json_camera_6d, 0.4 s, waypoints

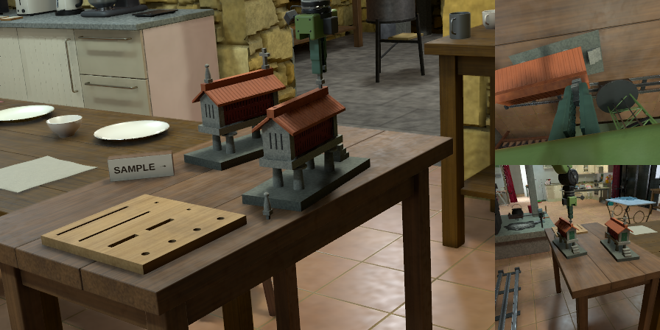R 161 -200 1839, 8 96 27, 55 -27 79, 8. Base. Camera 548, -8 -96 -28
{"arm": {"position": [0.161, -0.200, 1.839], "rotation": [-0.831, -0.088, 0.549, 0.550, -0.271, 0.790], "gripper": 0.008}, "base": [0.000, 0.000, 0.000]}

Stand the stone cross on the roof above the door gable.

{"arm": {"position": [0.162, -0.191, 1.842], "rotation": [-0.831, -0.088, 0.549, 0.549, -0.280, 0.787], "gripper": 0.000}, "base": [0.000, 0.000, 0.000]}
